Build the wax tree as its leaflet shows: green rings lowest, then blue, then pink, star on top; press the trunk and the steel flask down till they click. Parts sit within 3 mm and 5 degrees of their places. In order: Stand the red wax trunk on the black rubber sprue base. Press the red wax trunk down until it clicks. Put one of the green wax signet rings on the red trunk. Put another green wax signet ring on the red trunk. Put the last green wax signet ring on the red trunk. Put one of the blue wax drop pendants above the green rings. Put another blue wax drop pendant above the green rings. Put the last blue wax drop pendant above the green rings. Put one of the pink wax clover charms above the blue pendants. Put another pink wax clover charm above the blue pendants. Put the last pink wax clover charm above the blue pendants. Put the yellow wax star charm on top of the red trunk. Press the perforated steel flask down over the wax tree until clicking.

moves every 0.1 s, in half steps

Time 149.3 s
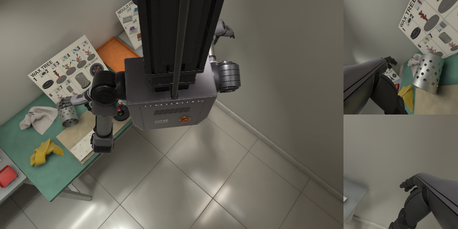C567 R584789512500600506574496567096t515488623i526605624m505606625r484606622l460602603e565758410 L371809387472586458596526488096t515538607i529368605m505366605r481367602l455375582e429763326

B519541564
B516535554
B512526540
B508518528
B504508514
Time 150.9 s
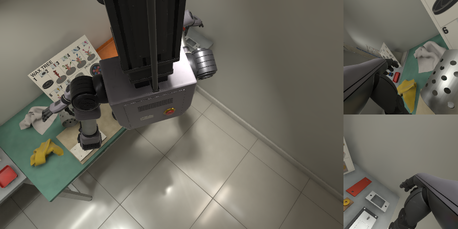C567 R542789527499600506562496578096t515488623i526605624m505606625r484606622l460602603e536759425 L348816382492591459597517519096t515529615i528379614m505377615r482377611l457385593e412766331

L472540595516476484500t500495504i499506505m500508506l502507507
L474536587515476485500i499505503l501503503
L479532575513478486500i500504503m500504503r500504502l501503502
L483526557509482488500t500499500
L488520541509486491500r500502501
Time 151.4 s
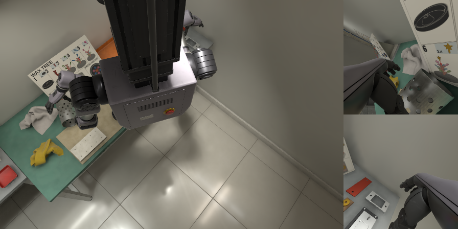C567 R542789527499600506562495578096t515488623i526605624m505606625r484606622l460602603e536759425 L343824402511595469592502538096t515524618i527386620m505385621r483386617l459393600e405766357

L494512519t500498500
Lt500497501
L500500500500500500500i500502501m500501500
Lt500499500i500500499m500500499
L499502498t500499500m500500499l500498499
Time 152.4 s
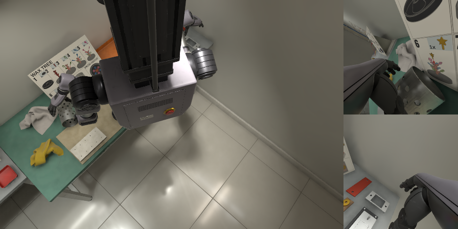C567 R542789527499600506562496578096t515488623i526605624m505606625r484606622l460602603e536759425 L342835402513595472590500543096t516520618i527387619m505385621r483386617l459393600e404765362

L503548496
L501540497
L501534497
L500522500
L500514500
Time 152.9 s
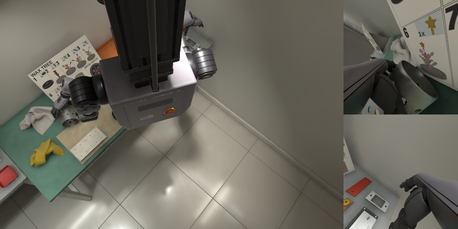C567 R542789527499600506562496578096t515488623i526605624m505606625r484606622l460602603e536759425 L342844402513595472590500543096t516520618i527387619m505385621r483386617l459393600e404764366

hold
L500502500
hold
Lt499497502i500502501m500504502r500503502l502507504
Lt499495503i500503502m500505503r500505503l502508505
Li500503502m500505503
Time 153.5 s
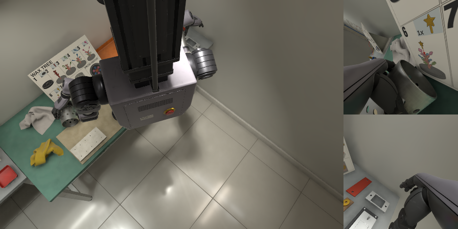C567 R542789527499600506562496578096t515488623i526605624m505606625r484606622l460602603e536759425 L342844402513595473590500543096t515518620i527389621m505389623r483389619l461402605e404764367

Lt500495503i500503502m500505503r501505503l501503501
Lt500500499i500504503m500505502r500505502l501504502
Lm500506501r500505501l500502501
Li499505503m500505501r500505500l499497499
L502502499i500501500m500505500r500505500l500498499
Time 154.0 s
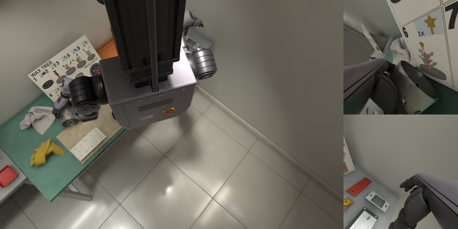C567 R542789527499600506562496578096t515488623i526605624m505606625r484606622l460602603e536759425 L342844402513595472590500543096t515517620i526393624m505397626r484397621l461403606e404764366

Lt500502500m500505500r501506500l500502501
Lt501503499r501506500l501504502
Lt501502500m500499500r500502500l500502501
L500500500t500486504i499508503m500503501r500501501l500498499
Lt500469506i499517505m500509500r500502501
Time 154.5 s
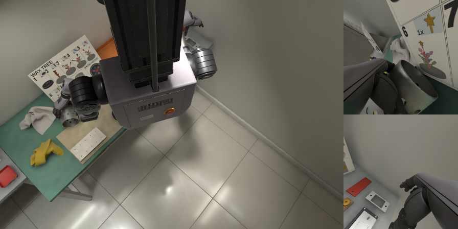C567 R542789527499600506562496578096t515488623i526605624m505606625r484606622l460602603e536759425 L342844402513595472590500543096t515515621i526394624m505400626r484400622l462405607e405764366

Lt501457504i498523505m500513500r500507501
Li498523504m500514499
Lt501464502i499522504m500514500r501508501l500499500
Li499520504
Li499519504r500509501
hold
L499498498
L499492498t502465502i499523504m500516500
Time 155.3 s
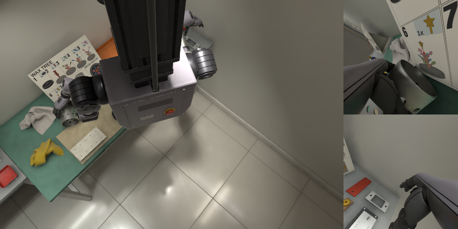C567 R542789527499600506562496578096t515488623i526605624m505606625r484606622l460602603e536759425 L343844402513595473590499543096t515510623i526394624m505399626r484400621l462404606e405764366

L498482496
L497472499
L496466502t498466501i499523504
L497464504
L498470501
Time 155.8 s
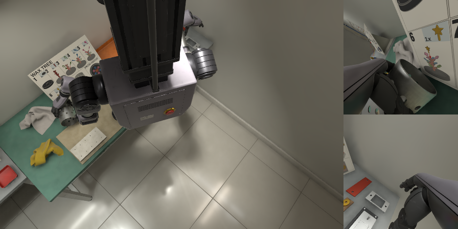C567 R542789527499600506562496578096t515488623i526605624m505606625r484606622l460602603e536759425 L343839402513595473590500543096t517509623i526395624m505398626r484399621l462404606e405765362

L498476501t497468501i499522505
L497484504
Lt496468501i499523505
Li499525505
Lt495468501i499526505
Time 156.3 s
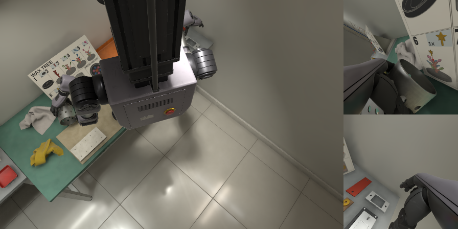C567 R542789527499600506562496578096t515488623i526605624m505606625r484606622l460602603e536759425 L343835402513595473590500543096t517509623i526393623m505398626r484399621l462404606e404765362

Li499525505
hold
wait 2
L499496503
hold
hold
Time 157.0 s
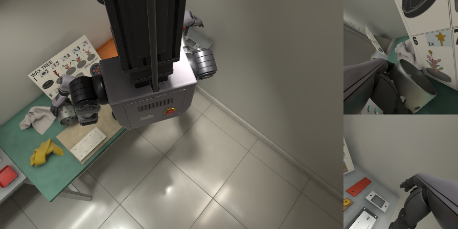C567 R542789527499600506562496578096t515488623i526605624m505606625r484606622l460602603e536759425 L343836402513595473590500543096t515509623i526394624m505398626r484398621l462404606e404765362

hold
L505488504508510489500t497469501i499524505
L514482508515518481500i499524505
L516478509517524477500i499525505
L520480512519526476500
L518480513519526476500
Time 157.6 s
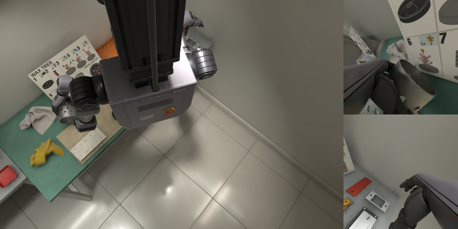C567 R542789527499600506562496578096t515488623i526605624m505606625r484606622l460602603e536759425 L347833405524595482594482527096t515509623i526394623m505398626r484398621l461404606e403766352

L520480512519526476500
L520480512518524474500t497470501i499525505m500519500
L520480512518524474500
L520478512519524476500
L523474513521524475500
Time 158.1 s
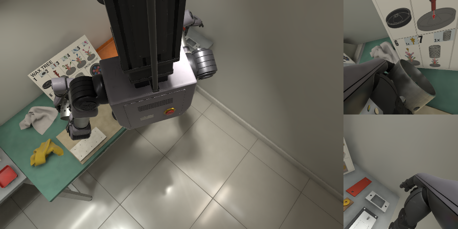C567 R542789527499600506562496578096t515488623i526605624m505606625r484606622l460602603e536759425 L353828408541591490591459501096t514509623i526394623m505398626r484398621l461403606e398764342

L526472511520522473500
L529470512521522475500
L533470514522522477500t498471501i499526505l500502501
L537470514522524477500
L541468512522524477500
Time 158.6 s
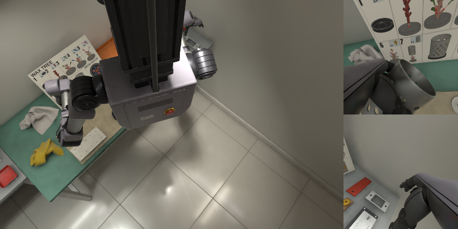C567 R542789527499600506562496578096t515488623i526605624m505606625r484606622l460602603e536759425 L362822411558582497578444474096t514509623i526394624m505398626r484398621l461403606e390759332

L544468510524524478500t499472501i499525505l501504502
L547468511524524478500
L549470510524524480500
L550472509524524480500
L550474505524524480500
